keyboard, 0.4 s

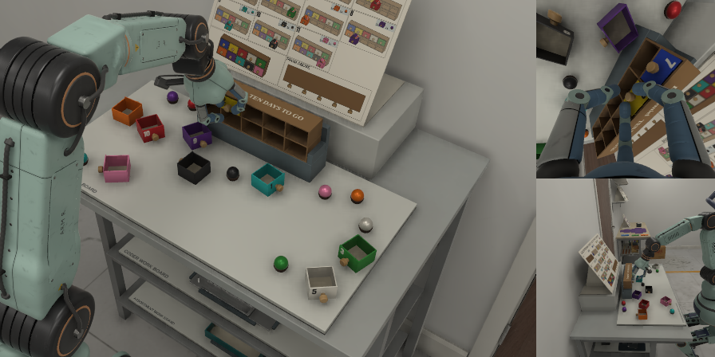R -64 809 1025, 25 90 36, 51 -44 74, 24, tips 0 -18 146, 18 9 146, -19 10 146. Base. Camera 1732, 2 70 72, 100 -3 0

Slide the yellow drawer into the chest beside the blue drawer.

> a3 r2 s4 z9 thumb 0 -8 1 index 5 4 1 middle -5 3 1
